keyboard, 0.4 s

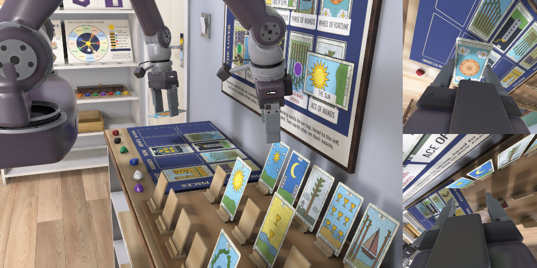R 155 284 847, 15 96 22, 0 23 -97, 73. L -101 368 1230, 11 99 -8, 63 -14 -77, 70. Base. Camera 481, 1 34 94, 100 -2 0

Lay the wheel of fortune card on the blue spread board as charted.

R> d46 f27 s23 k11 q16 l6 L> a27 f42 w66 i4 e18 j5 x1
